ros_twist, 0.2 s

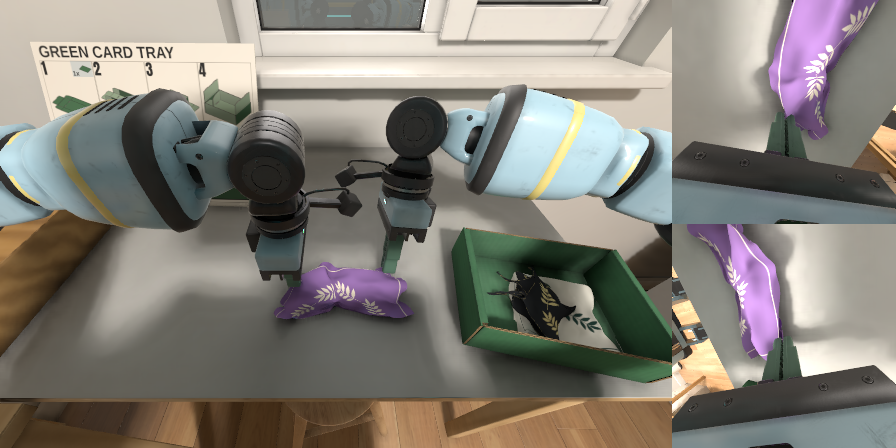R 484 -86 808, -33 8 -94, 94 0 -33, 1. L 461 65 805, -2 0 -100, -100 0 2, 2. Base. Head 0 46. Camera 242 0 1148, 70 0 -72, 0 -100 0

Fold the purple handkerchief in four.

right_twist: {linear: {x: 0.010, y: -0.033, z: 0.001}, angular: {x: -0.11, y: -0.23, z: 0.04}}
right_gripper: {position: 0.000}
left_twist: {linear: {x: 0.017, y: 0.035, z: 0.001}, angular: {x: 0.00, y: 0.00, z: 0.00}}
left_gripper: {position: 0.004}
cmd_vel: {linear: {x: 0.000, y: 0.000}, angular: {z: 0.00}}
head: {pan: 0.00, tilt: 0.00}
